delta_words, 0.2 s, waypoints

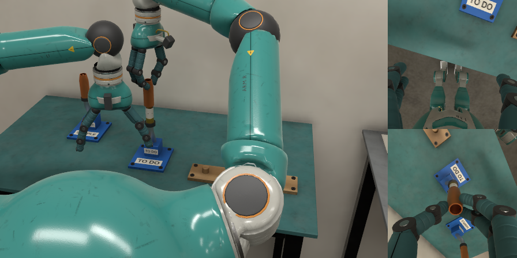R -104 434 982, -2 100 0, -68 -2 -74, 13, tips 0 -13 145, 12 18 146, -12 16 146. L -169 510 819, 0 100 0, 100 0 5, 126, tips 0 75 145, 12 -74 147, -12 -74 147. Base. Camera 1502, 1 50 87, 100 -1 0

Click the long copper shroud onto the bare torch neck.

R right 1 down 4 tipright 1 close 13t500514494i500489496m500487495 L right 0 B500500500
